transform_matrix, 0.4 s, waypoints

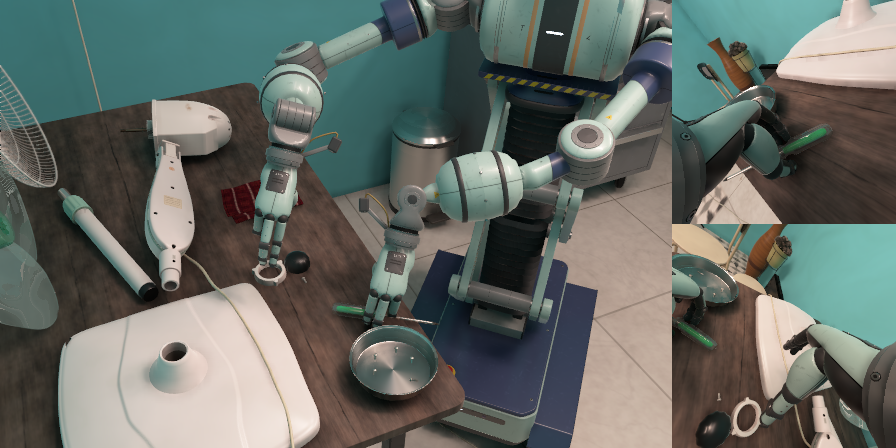R 639 -372 142, 1 -16 -99, 98 20 -2, 96, tips 16 -12 123, 24 106 124, 6 106 125, -10 41 68. L 630 -183 16, 3 -16 -99, -98 -21 1, 31, tips 15 -23 124, 24 -70 125, 7 -70 125, -10 -40 66. Camera 1496 97 982, -71 -29 -64, -38 93 0
right matrix: -0.197 0.980 0.013 0.639 0.967 0.197 -0.161 -0.372 -0.161 -0.019 -0.987 0.142; gripper: 0.096; thumb: 0.016 -0.012 0.123; index: 0.024 0.106 0.124; middle: 0.006 0.106 0.125; ring: -0.010 0.041 0.068
left matrix: 0.206 -0.978 0.028 0.630 -0.964 -0.207 -0.165 -0.183 0.167 0.007 -0.986 0.016; gripper: 0.031; thumb: 0.015 -0.023 0.124; index: 0.024 -0.070 0.125; middle: 0.007 -0.070 0.125; ring: -0.010 -0.040 0.066

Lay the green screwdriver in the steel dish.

right matrix: -0.197 0.980 0.013 0.639 0.967 0.197 -0.161 -0.371 -0.161 -0.019 -0.987 0.142; gripper: 0.088; thumb: 0.015 -0.004 0.125; index: 0.024 0.097 0.126; middle: 0.006 0.098 0.125; ring: -0.010 0.040 0.066
left matrix: 0.206 -0.978 0.026 0.630 -0.966 -0.207 -0.152 -0.183 0.154 0.007 -0.988 0.026; gripper: 0.032; thumb: 0.015 -0.024 0.124; index: 0.024 -0.069 0.125; ring: -0.010 -0.041 0.065
